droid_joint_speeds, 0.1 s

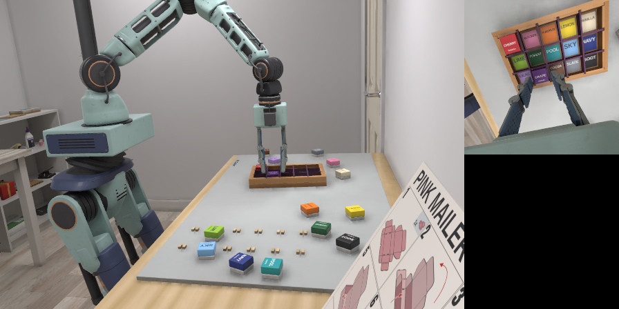R joints -39 50 -40 104 46 44 57, 514 81 73, 0 1 -100, 99 12 0, 44. Torso joints 423. Base. Camera 706 -1052 401, -26 93 -24, 97 25 -8

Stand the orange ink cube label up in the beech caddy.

[0.31, -0.02, -0.01, -0.20, -0.16, 0.16, -0.36, 0.68, 0.000, 0.000, 0.000, 0.00]
